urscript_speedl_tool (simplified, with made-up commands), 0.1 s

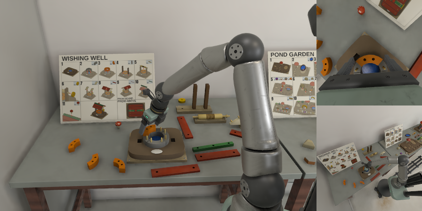R -44 622 931, -30 92 27, 68 1 74, 91. Camera 1611, 0 48 88, 100 1 0

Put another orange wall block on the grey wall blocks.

speedl(in_tool([0.055, -0.011, -0.113, -0.04, 0.01, 0.07]), a=5)
rq_move(43)
